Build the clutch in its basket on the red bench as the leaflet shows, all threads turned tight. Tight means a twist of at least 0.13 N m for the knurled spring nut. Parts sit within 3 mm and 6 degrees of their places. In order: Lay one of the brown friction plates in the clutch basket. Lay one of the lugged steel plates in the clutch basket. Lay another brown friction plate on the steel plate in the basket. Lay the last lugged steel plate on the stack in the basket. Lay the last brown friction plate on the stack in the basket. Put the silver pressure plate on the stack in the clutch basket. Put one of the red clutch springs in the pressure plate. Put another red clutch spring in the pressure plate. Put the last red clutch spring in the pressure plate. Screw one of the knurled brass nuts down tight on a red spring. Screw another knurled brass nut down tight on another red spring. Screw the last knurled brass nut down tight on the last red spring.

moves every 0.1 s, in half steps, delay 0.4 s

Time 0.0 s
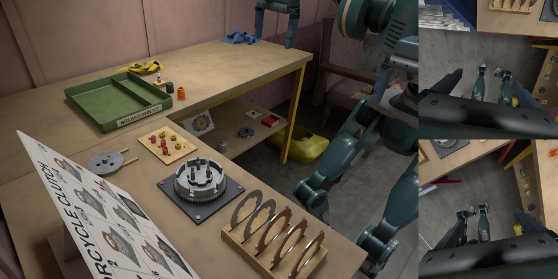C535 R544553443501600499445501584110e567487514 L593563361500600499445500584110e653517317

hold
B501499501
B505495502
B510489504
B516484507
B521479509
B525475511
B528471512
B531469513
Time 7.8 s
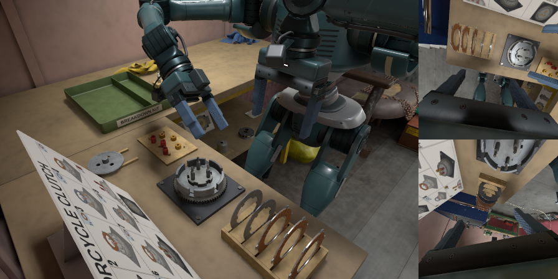C535 R502574365552564444542538582110e459537470 L535568354487598487432501573088e608521327

L508566486491500508460
L500550497498500503466
L500532500
L501516498
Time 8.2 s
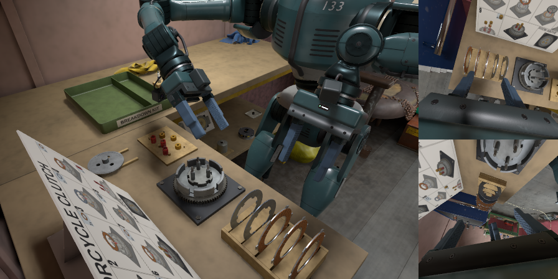C535 R502574365552564444542538582110e459537470 L541582340465588468431500573056e626530326

hold
L500500500
hold
hold
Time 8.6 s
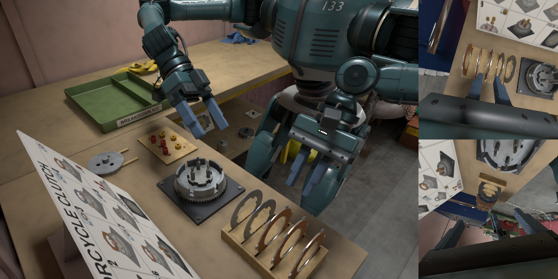C535 R502574365552564444542538582110e459537470 L541591339463587466432500573018e629536326

L490516493e488500499
L481532486498502499500e478504496
L476540482497502500500e476508495
R500500500 L476542482e479514495
L484538485
L488528489
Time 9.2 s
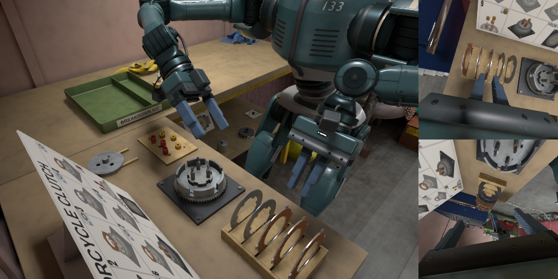C535 R502575366552564444542538582110e459537470 L540594338463587466431500573018e627536326

L495514494
hold
hold
L500498500500500500482
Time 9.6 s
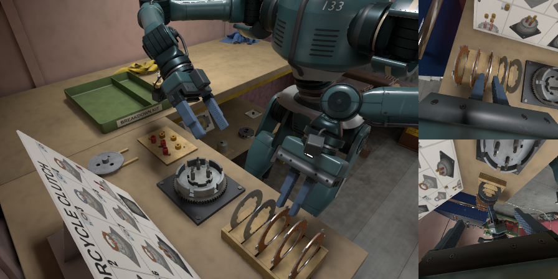C535 R502575365552564444542538582110e459537470 L536602335463586465432501573018e623539325

hold
hold
hold
L500500500
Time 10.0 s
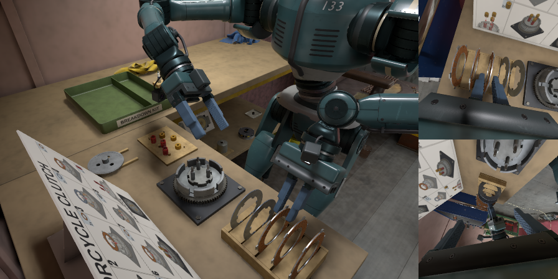C535 R502575365552564444542538582110e459537470 L535603334463586465432500573017e623539325

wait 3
L500486500
L500468500
L500446500
L500430500
